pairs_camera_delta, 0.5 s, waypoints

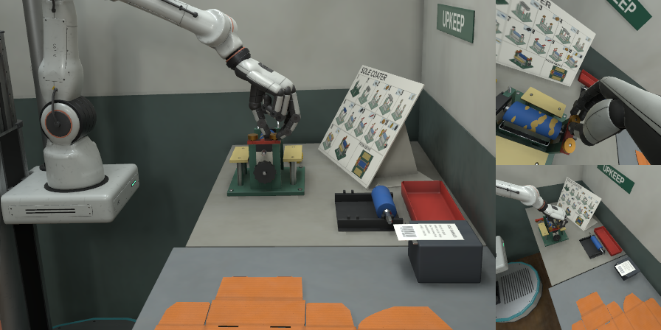R 66 -85 1580, 3 96 28, 98 3 -20, 14, tips 23 48 176, 34 84 177, 9 83 177, -14 60 80, -31 59 73. Base. Camera 532, -5 -96 -28

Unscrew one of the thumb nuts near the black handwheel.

position x=+1 y=-2 z=+1 rotation rx=-0.5 ry=-22.8 rz=-7.3 grip=-14 thumb thumb_x=+1 thumb_y=+32 thumb_z=-13 index index_x=-3 index_y=-15 index_z=-6 middle middle_x=+0 middle_y=-13 middle_z=-6 ring ring_x=-1 ring_y=+1 ring_z=-1 little little_x=+0 little_y=+0 little_z=+0 | base forward=+0 left=+0 turn_left=+0.0
